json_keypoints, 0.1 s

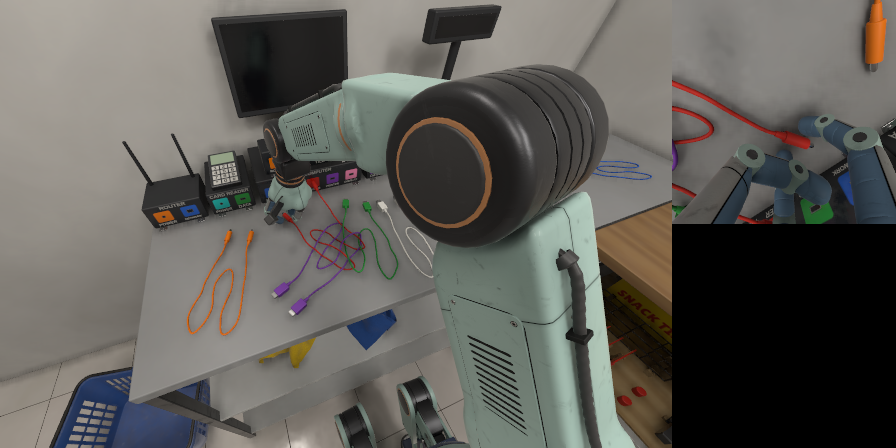R 564 127 14, 20 8 -98, 92 34 22, 36, tips 0 29 102, 21 12 147, -21 12 146. Base. Head -21 47. Camera 90 182 490, 64 -24 -73, -35 -94 0
{"arm": {"points": [539.6, 118.1, 131.2, 538.3, 117.9, 8.1, 589.2, 136.8, 20.1], "thumb": [0.0, 28.6, 102.1], "index": [20.7, 12.1, 146.5], "middle": [-21.2, 12.5, 146.4]}, "base": [0.0, 0.0, 0.000], "head": [-0.360, 0.820]}

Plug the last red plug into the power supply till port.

{"arm": {"points": [539.6, 118.1, 131.3, 538.4, 117.9, 8.2, 589.3, 136.8, 20.2], "thumb": [0.0, 28.5, 102.2], "index": [21.7, 12.1, 146.5], "middle": [-21.0, 12.2, 146.5]}, "base": [0.2, -0.1, 0.000]}
